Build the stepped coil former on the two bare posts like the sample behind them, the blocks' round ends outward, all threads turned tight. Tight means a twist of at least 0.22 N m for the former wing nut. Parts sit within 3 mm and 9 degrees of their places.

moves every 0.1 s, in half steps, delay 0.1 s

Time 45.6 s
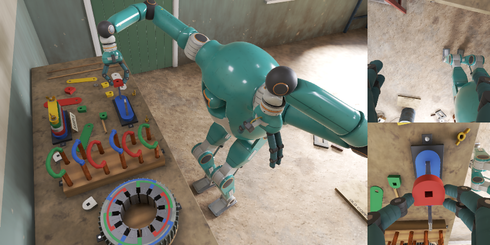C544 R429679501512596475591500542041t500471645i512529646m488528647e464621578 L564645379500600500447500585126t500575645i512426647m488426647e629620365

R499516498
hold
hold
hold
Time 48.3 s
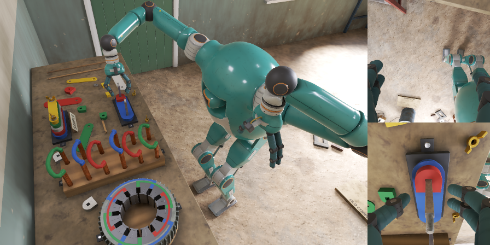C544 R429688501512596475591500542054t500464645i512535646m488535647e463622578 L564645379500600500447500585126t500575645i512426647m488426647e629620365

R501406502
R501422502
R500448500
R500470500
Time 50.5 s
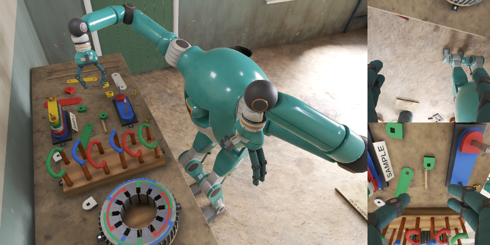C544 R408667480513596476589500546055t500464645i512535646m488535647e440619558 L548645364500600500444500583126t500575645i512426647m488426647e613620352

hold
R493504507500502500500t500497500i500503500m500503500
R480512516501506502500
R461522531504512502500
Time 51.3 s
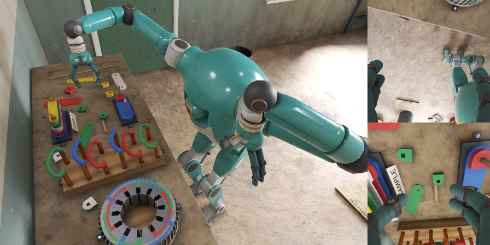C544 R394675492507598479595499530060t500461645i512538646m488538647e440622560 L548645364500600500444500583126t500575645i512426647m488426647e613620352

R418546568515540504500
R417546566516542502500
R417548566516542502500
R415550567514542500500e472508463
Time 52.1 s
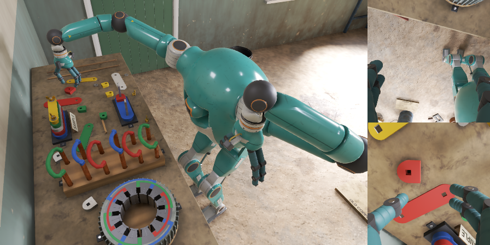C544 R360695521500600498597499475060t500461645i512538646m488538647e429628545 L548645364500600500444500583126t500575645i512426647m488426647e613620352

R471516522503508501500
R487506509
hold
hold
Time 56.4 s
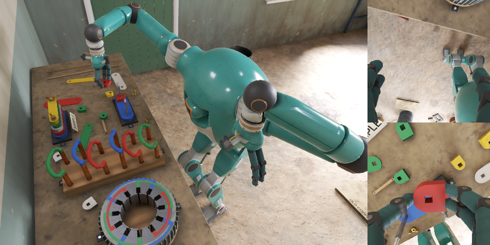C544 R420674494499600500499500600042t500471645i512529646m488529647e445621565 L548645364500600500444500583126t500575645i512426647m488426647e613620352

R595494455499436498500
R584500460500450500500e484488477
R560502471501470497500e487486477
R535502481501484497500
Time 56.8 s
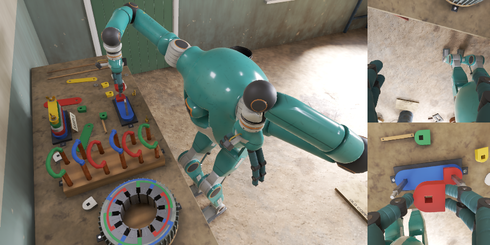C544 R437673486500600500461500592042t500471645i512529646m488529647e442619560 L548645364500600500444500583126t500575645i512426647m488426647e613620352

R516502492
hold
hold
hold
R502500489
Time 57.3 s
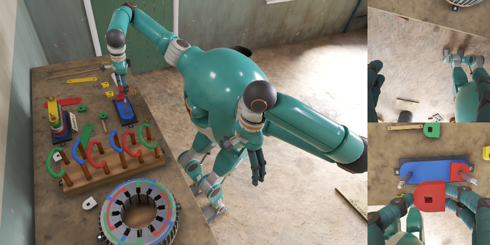C544 R439673485500600500459500591042t500471645i512529646m488529647e441618559 L548645364500600500444500583126t500575645i512426647m488426647e613620352

R506500477
R508502458
R510502447
R510502454
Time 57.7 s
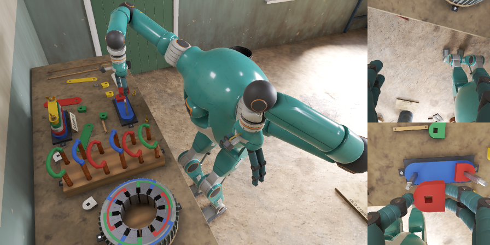C544 R441674478501600500459500591042t500471645i512529646m488529647e436616551 L548645364500600500444500583126t500575645i512426647m488426647e613620352

R506502469498502501500
R503512486
R501522497
R500528500
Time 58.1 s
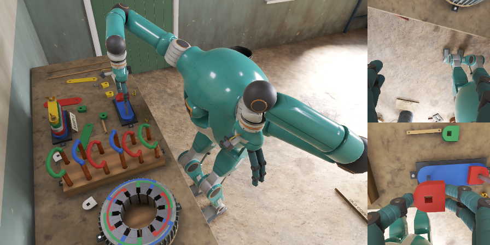C544 R442676472500600500460500592042t500471645i512529646m488529647e434616547 L548645364500600500444500583126t500575645i512426647m488426647e613620352

R500526500
R500522500
R500516500
hold
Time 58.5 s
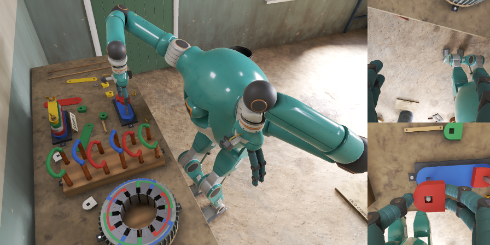C544 R442681472500600500460500592042t500471645i512529646m488529647e433618547 L548645364500600500444500583126t500575645i512426647m488426647e613620352

R500502500
hold
hold
R500512500
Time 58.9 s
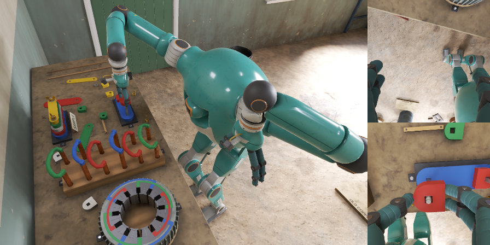C544 R442681472500600500460500592042t500471645i512529646m488529647e433618547 L548645364500600500444500583126t500575645i512426647m488426647e613620352

R500530500
R500552500
R500568500
R500562500
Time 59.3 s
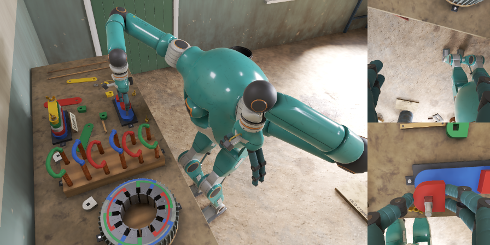C544 R442692472500600500460500592042t500471645i512529646m488529647e431621546 L548645364500600500444500583126t500575645i512426647m488426647e613620352

R500548500e494508487
R500534500e496504493
R500522500
R500512500
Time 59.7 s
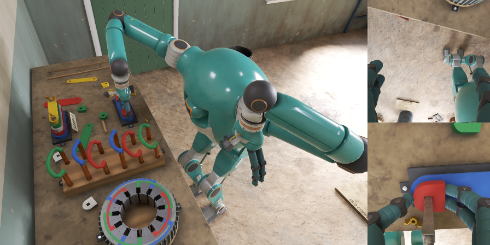C544 R442700472500600500460500591042t500471645i512529646m488529647e430623544 L548645364500600500444500583126t500575645i512426647m488426647e613620352

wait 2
R500502500t500508498i500493499m500493499
Rt500500501i500499500m500499500
Rt500499500i500502500m500501500
Rt500498500i500503500m500503500
Rt500497499i500504500m500504500
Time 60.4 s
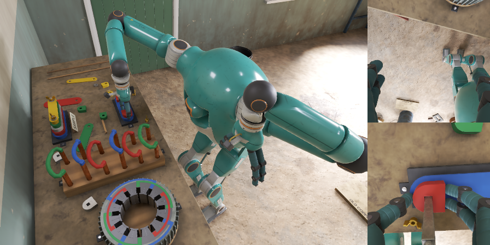C544 R442700472500600500460500591045t500469646i512531647m488531647e430623544 L548645364500600500444500583126t500575645i512426647m488426647e613620352

R500498500t500495500i500505500m500505500
R500486500t500495500
R500470500
R500444500i500501500
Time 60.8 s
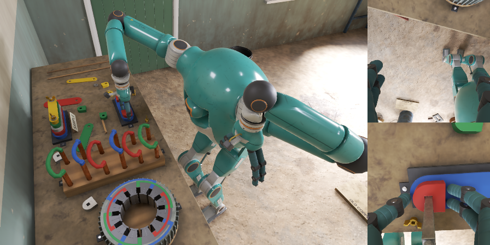C544 R442698472500600500460500592055t500464645i512535647m488535647e431622545 L548645364500600500444500583126t500575645i512426647m488426647e613620352

R500420500
R500410500
R497416502
R483442507502500499500
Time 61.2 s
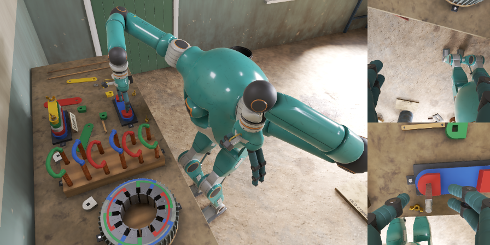C544 R442681472500600499460501592056t500463645i512536647m488536647e433618547 L548645364500600500444500583126t500575645i512426647m488426647e613620352

R463472513
R436500519500502500500
R413520525500504500500
R398528531500504500500
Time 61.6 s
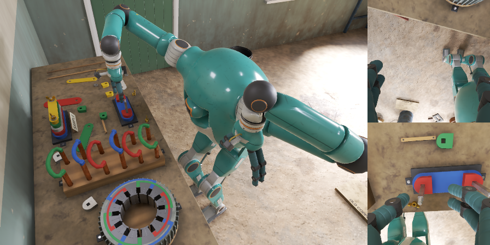C544 R432677476500600500461500592056t500463645i512536647m488536647e435619551 L548645364500600500444500583126t500575645i512426647m488426647e613620352

R390530534500506500500e506506513
R388530535500506500500e502506506
R388528535499506503500
R388530535499506503500
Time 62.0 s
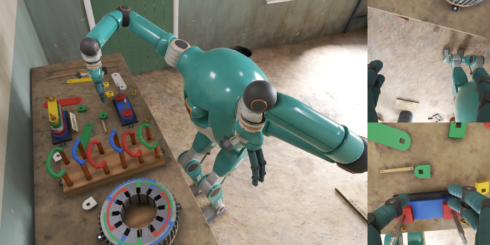C544 R408683483501600500465500594056t500463645i512536647m488536647e435621553 L548645364500600500444500583126t500575645i512426647m488426647e613620352

R387530533500508500500
R387532533500508500500
R387532533499506503500
R390530534499506503500
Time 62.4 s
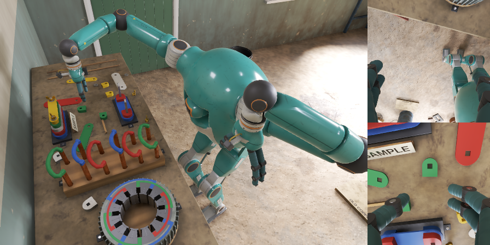C544 R384690491501600500470500595056t500463645i512536647m488536647e431625547 L547645364500600500444500583126t500575645i512426647m488426647e613620352

R389528532
R398526528499504503500e471518440
R412524524499504503500
R436516517
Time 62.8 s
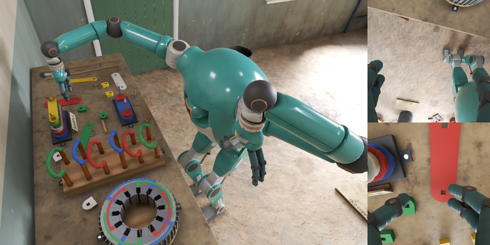C544 R361696499501600500473500596056t500463645i512536647m488536647e425630535 L547645364500600500444500583126t500575645i512426647m488426647e613620352

R462512509
R482504502
hold
hold
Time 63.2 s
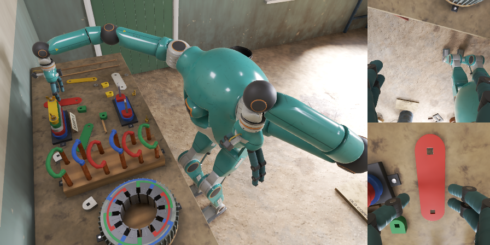C544 R354698501500600500473500596056t500463645i512536647m488536647e423632530 L547645364500600500444500583126t500575645i512426647m488426647e613620352

hold
R499512503
R500526507t500506499i500495499m500495499
R500538507t500502500i500498500m500498500
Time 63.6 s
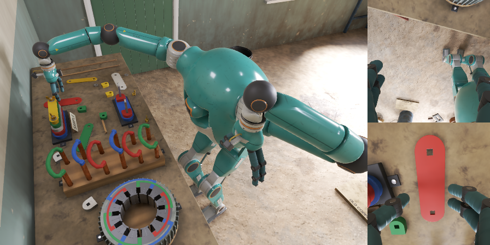C544 R354700501500600500473500596056t500463645i512536647m488536647e423633530 L548645364500600500444500583126t500575645i512426647m488426647e613620352

R501542504t500509499i500493499m500493499
R501538502t500499501i500500501m500500501
R500528500m500501500
R500516500
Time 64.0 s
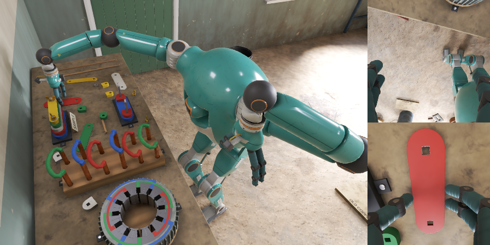C544 R354708502500600500473500596047t500468645i512532646m488532646e422637530 L547645364500600500444500583126t500575645i512426647m488426647e613620352

Ri500501500m500501500
hold
hold
R500500500t500506500i500495500m500495500
R500498500
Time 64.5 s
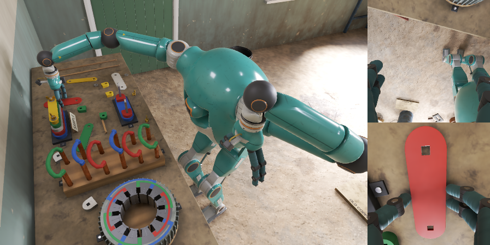C544 R354709502500600500473500596049t500466646i512532647m488533647e422637530 L548645364500600500444500583126t500575645i512426647m488426647e613620352

Rt500506500i500495500m500495500
R500498500t500502499i500499500m500499500
Rt500506498i500495499m500496499
Rt500508498i500494499m500494499
Rt500508499i500494499m500494499
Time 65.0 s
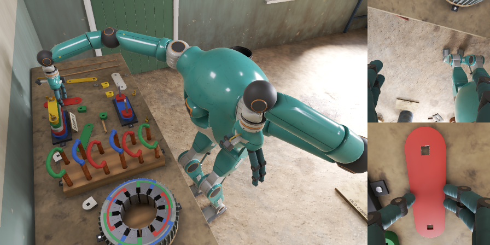C544 R354709502500600500473500596037t500473645i512527646m488528646e422637531 L548645364500600500444500583126t500575645i512426647m488426647e613620352

Rt500507498i500495499m500495499
Rt500508498i500494499m500494499
R500500500
R500488500
R500476500
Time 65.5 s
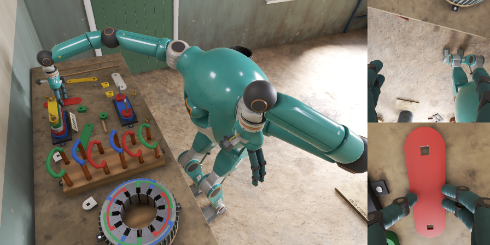C544 R354708502500600500473500596035t500474645i512526646m488527646e422636531 L547645364500600500444500583126t500575645i512426647m488426647e613620352

R502464499
R506454498500496500500
R515440497500488500500
R525426495500478500500
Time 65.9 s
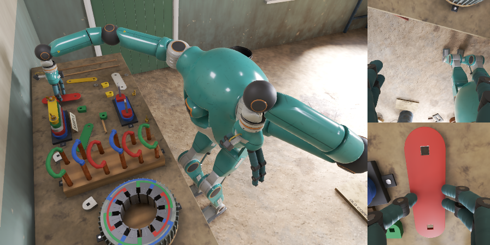C544 R356698502500600500470500595035t500474645i512526646m488527646e424632533 L547645364500600500444500583126t500575645i512426647m488426647e613620352

R538408491500464500500
R545394488500450500500
R550388488500440500500
R553390486500434500500
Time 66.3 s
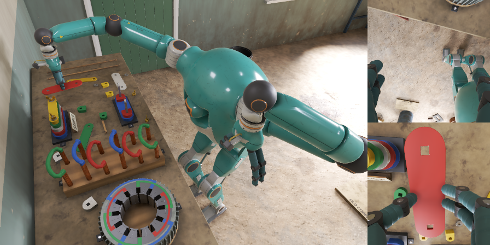C544 R365676499500600500439500579035t500474645i512526646m488527646e428623540 L548645364500600500444500583126t500575645i512426647m488426647e613620352

R563408486502434499500e520466523
R579430480502434499500e523472530
R596468474500432500500e526486542
R606502471500428500500
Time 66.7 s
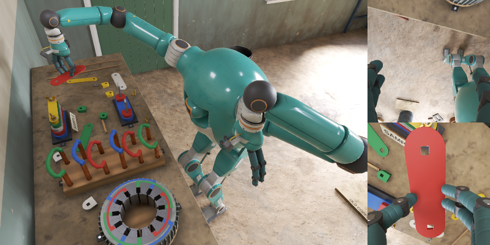C544 R381661495499600500408499540035t500474645i512526646m488527646e433618547 L548645364500600500444500583126t500575645i512426647m488426647e613620352

R613524471502428499500
R617532469501430497500
R617534466501434497500
R614534468499442498500
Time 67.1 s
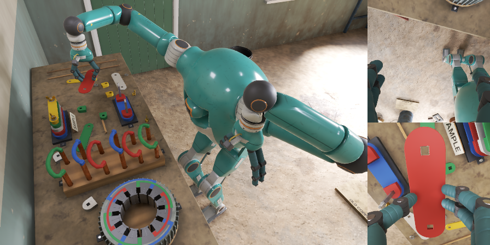C544 R406667488499600501401499488035t500474645i512526646m488527646e438619555 L548645364500600500444500583126t500575645i512426647m488426647e613620352

R603532471499452498500
R590528475501464497500
R563520482501478497500
R540514487499488498500
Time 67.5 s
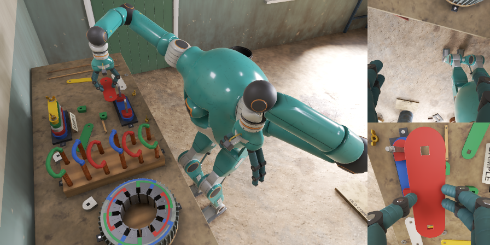C544 R425672483499600501408500461035t500474645i512526646m488527646e438619556 L548645364500600500444500583126t500575645i512426647m488426647e613620352

R518506495
hold
hold
hold
R507500503
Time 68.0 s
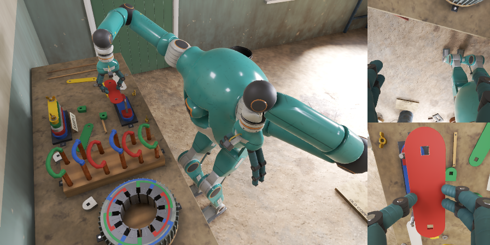C544 R427673482500600500409500459035t500474645i512526646m488527646e438619556 L547645364500600500444500583126t500575645i512426647m488426647e613620352

R516502509
R527502518501500497500
R533502524
R528502520
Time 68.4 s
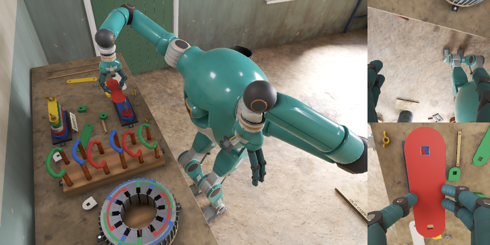C544 R431673485501600500409501459035t500474645i512526646m488527646e441620560 L547645364500600500444500583126t500575645i512426647m488426647e613620352

R518504512502502499500
R509514506
R504522502
R500526500
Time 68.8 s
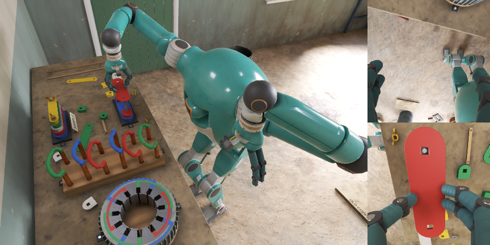C544 R435676487501600501408502460035t500474645i512526646m488527646e442620561 L548645364500600500444500583126t500575645i512426647m488426647e613620352

R500528500
R500522500
R499516498
hold
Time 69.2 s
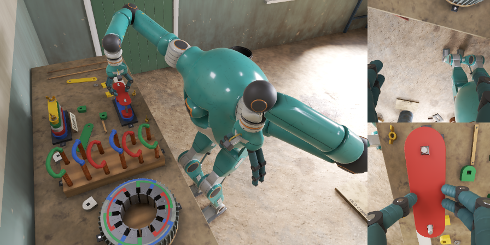C544 R435681487501600501408502460035t500474645i512526646m488527646e442621561 L548645364500600500444500583126t500575645i512426647m488426647e613620352

R500502500
hold
hold
R500510500
R502522499
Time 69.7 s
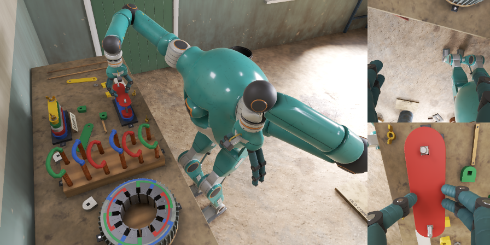C544 R435682487501600501408502460035t500474645i512526646m488527646e442621561 L548645364500600500444500583126t500575645i512426647m488426647e613620352

R502538499
R500552500
R500548500
R500538500498500501500
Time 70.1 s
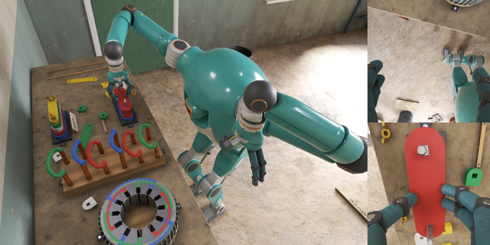C544 R435691487501600501408502460035t500474645i512526647m488527646e440623560 L548645364500600500444500583126t500575645i512426647m488426647e613620352

R500526500
R500518500
hold
R500502500
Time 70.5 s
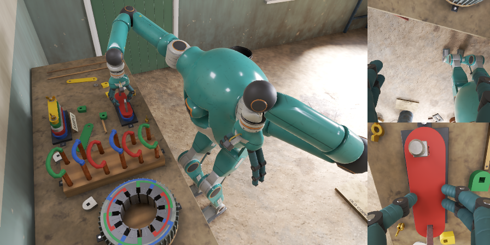C544 R435696487501600500409501460035t500474645i512526646m488526646e440623560 L548645364500600500444500583126t500575645i512426647m488426647e613620352

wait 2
Rt500507498i500495499m500495499
R500500500t500501499i500500499m500500499
Rt500494500i500505500m500505500
Rt500492500i500507500m500506500
Rt500492501m500506501
R500496500
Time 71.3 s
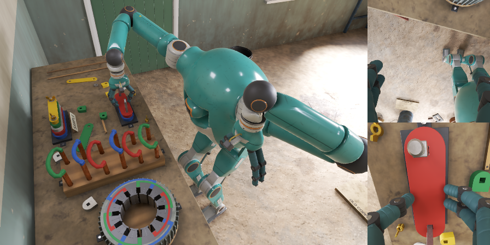C544 R435696487501600500408501460047t500468645i512532646m488531646e440623560 L548645364500600500444500583126t500575645i512426647m488426647e613620352

R500484500
R500468500
R500440500
R501414502
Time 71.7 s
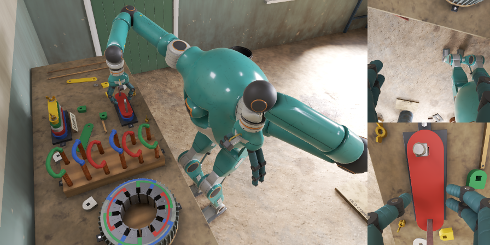C544 R435689487501600500408501460050t500466646i512533646m488533647e441622561 L547645364500600500444500583126t500575645i512426647m488426647e613620352

R501400502
R500402500
R500426500e502484496
R500456500e501486494
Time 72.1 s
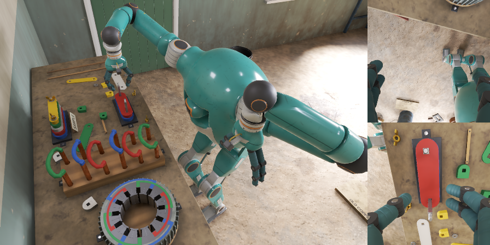C544 R435669487501600500408501460050t500466646i512533646m488533647e442619561 L548645364500600500444500583126t500575645i512426647m488426647e613620352

R500480500
R500496500
hold
hold
B500501500
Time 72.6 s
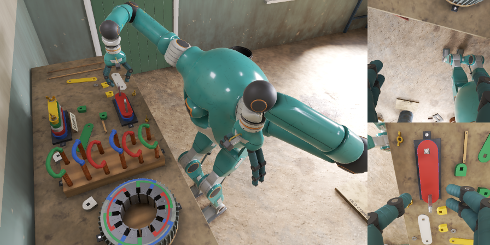C544 R435666487501600500408501460050t500466646i512533646m488533647e442618561 L548645364500600500444500583126t500575645i512426647m488426647e613620352

B501505500
B503512500
B505518499
B506523499
